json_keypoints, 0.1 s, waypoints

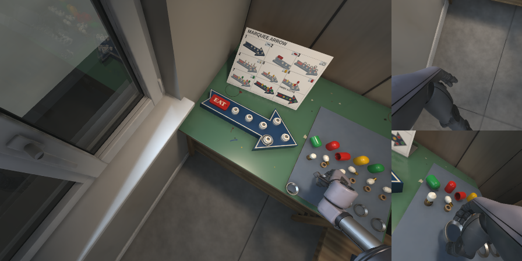R 152 -598 865, -2 -1 -100, 31 -95 1, 47, tips 14 15 124, 23 77 125, 5 78 125, -12 42 56, -28 40 51. L -168 256 660, -79 -9 -61, -61 -3 79, 96, tips 15 12 123, 26 -105 124, 5 -106 125, -16 -106 122, -40 -102 103. Base. Camera 214 -15 1733, 35 -10 -93, -27 -96 0
{"right": {"points": [154.4, -596.7, 985.0, 141.4, -566.2, 864.9, 162.6, -630.2, 865.3], "thumb": [14.4, 15.3, 124.4], "index": [23.2, 77.2, 125.3], "middle": [5.0, 78.1, 125.1], "ring": [-11.7, 42.0, 56.1], "little": [-27.7, 40.0, 51.1]}, "left": {"points": [-73.1, 267.5, 732.6, -203.0, 254.3, 705.9, -132.7, 258.2, 613.7], "thumb": [15.0, 12.1, 123.1], "index": [25.9, -105.5, 124.4], "middle": [5.0, -106.2, 125.3], "ring": [-16.1, -106.4, 121.7], "little": [-39.7, -102.0, 103.2]}, "base": [0.0, 0.0, 0.000]}

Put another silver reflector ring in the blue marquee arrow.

{"right": {"points": [204.2, -569.1, 995.9, 189.2, -548.0, 875.8, 209.6, -596.6, 876.3], "thumb": [16.9, 42.0, 118.4], "index": [22.3, 63.7, 122.5], "middle": [5.0, 63.4, 121.1], "ring": [-11.6, 42.1, 56.0], "little": [-27.5, 40.0, 51.0]}, "left": {"points": [-72.9, 267.1, 732.6, -202.8, 254.3, 705.9, -132.5, 258.1, 613.8], "thumb": [15.0, 12.0, 123.1], "index": [25.9, -105.4, 124.4]}, "base": [0.1, -0.4, 0.000]}
